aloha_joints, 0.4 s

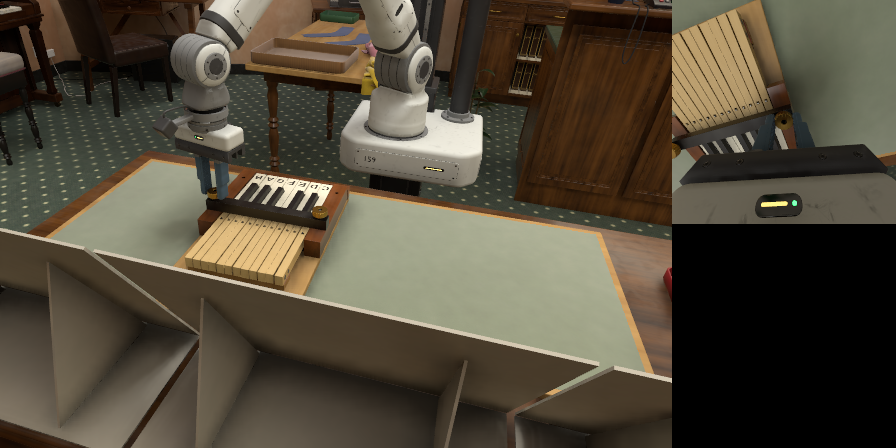R joints 27 33 97 0 49 165, 557 -255 100, 0 0 -100, -20 -98 0, 25. Torso joints 513. Base. Camera 1230 125 529, -81 -19 -55, -25 97 4
[0.475, 0.584, 1.696, -0.002, 0.858, 2.871, 0.23, 0.513, 0.000, 0.000, 0.000]

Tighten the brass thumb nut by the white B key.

[0.475, 0.587, 1.695, -0.002, 0.856, 2.881, 0.36, 0.513, 0.000, 0.000, 0.000]
